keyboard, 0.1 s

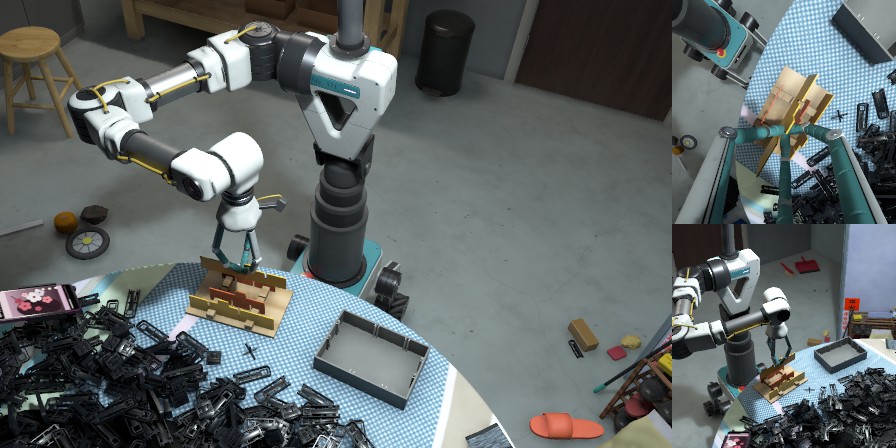R -127 1009 848, 0 100 0, -28 0 -96, 0, tips 0 -5 197, 4 4 198, -2 4 199. Base. Camera 1118, 5 71 70, 100 -7 0

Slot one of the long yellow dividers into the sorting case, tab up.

> d16 r2 s9 e1 z80
